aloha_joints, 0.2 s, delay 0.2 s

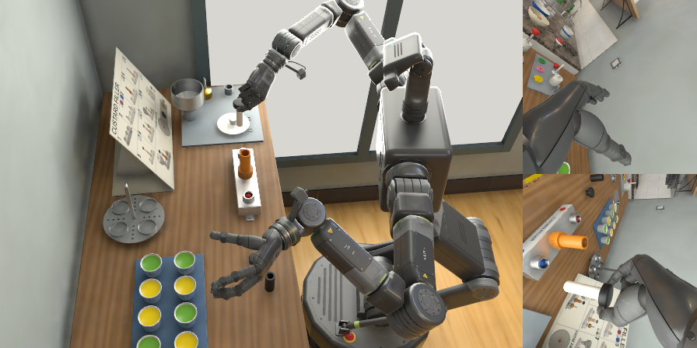R joints 131 54 -109 116 100 -35 -46, 514 -117 234, 73 5 -68, -7 100 0, 22, tips 14 20 124, 15 70 125, 7 45 63, -10 42 56, -22 42 51. L joints 3 91 29 119 18 -81 159, 475 559 400, 98 19 2, 19 -98 3, 96, tips 15 12 123, 21 -106 124, 4 -106 125, -13 -107 122, -28 -104 102. Torso joints 227. Base. Camera 342 1149 1302, 6 -68 -73, -99 -10 1
[0.056, 1.583, 0.507, 2.081, 0.315, -1.409, 2.779, 1.00, 0.015, 0.012, 0.123, 0.021, -0.106, 0.124, 0.004, -0.106, 0.125, -0.013, -0.107, 0.122, -0.028, -0.104, 0.102, 2.291, 0.945, -1.902, 2.017, 1.744, -0.606, -0.804, 0.23, 0.014, 0.020, 0.124, 0.015, 0.070, 0.125, 0.007, 0.045, 0.063, -0.010, 0.042, 0.056, -0.022, 0.042, 0.051, 0.227, 0.000, 0.000, 0.000]

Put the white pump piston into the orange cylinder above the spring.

[0.055, 1.582, 0.507, 2.082, 0.313, -1.409, 2.779, 1.00, 0.015, 0.012, 0.123, 0.021, -0.106, 0.124, 0.004, -0.106, 0.125, -0.013, -0.107, 0.122, -0.028, -0.104, 0.102, 2.296, 0.755, -1.881, 2.020, 1.698, -0.542, -0.667, 0.08, 0.015, 0.035, 0.121, 0.017, 0.057, 0.122, 0.007, 0.045, 0.063, -0.010, 0.042, 0.057, -0.021, 0.041, 0.051, 0.227, 0.000, 0.000, 0.000]
